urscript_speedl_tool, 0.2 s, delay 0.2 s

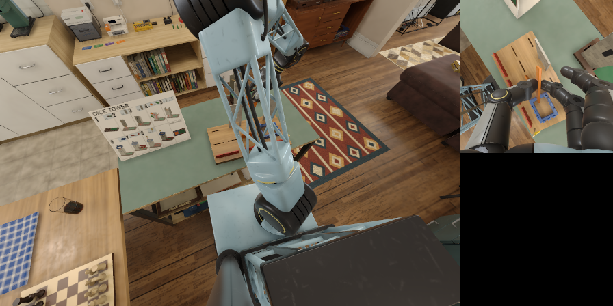R 115 572 642, -44 90 -1, 26 14 96, 0, tips 0 -7 174, 30 55 178, 0 15 175, -30 54 178. Camera 844, 0 87 49, 100 0 0

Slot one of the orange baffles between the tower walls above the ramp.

speedl(in_tool([-0.015, 0.219, -0.061, 0.12, 0.18, 0.58]), a=5)
rq_move(255)
set_thumb([0.000, 0.000, 0.000])
set_index([0.000, 0.000, 0.000])
set_middle([0.000, 0.000, 0.000])
set_ring([0.000, 0.000, 0.000])
